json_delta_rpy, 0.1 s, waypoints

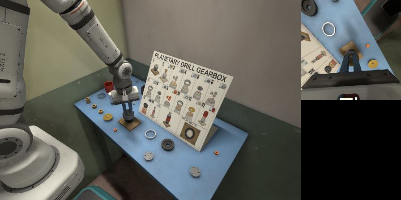R 436 -104 87, 1 0 -100, -73 68 -1, 12. Base. Camera 35 -482 593, 66 42 -63, 51 -86 -3

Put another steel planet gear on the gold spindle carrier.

{"arm": {"position": {"x": 0.1, "y": 0.0, "z": 0.1}, "rotation": {"roll": -0.1, "pitch": 0.0, "yaw": -0.3}, "grip": 0.22}, "base": {"forward": -0.3, "left": 0.0, "turn_left": 0.0}}
